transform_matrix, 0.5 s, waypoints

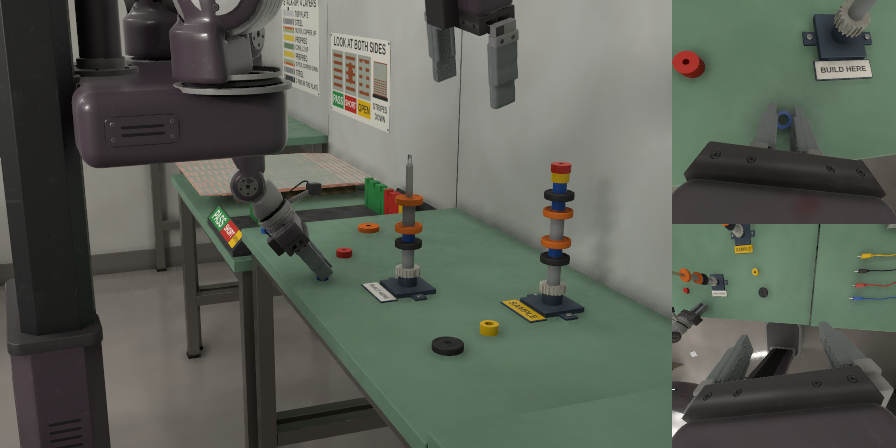R 323 -256 438, 23 23 -95, 17 -97 -19, 94. L 358 336 20, 60 -17 -78, -28 -96 -1, 22. Base. Camera -171 -1098 543, 35 90 -27, 93 -36 -1
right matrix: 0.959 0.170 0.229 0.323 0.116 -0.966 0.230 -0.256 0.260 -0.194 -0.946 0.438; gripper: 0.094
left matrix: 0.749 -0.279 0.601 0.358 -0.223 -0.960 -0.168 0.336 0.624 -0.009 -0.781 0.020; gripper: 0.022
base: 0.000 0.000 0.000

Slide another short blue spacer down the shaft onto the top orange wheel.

right matrix: 0.959 0.170 0.228 0.323 0.116 -0.966 0.231 -0.256 0.260 -0.195 -0.946 0.438
left matrix: 0.741 -0.306 0.597 0.406 -0.244 -0.952 -0.185 0.287 0.625 -0.009 -0.780 0.200; gripper: 0.000
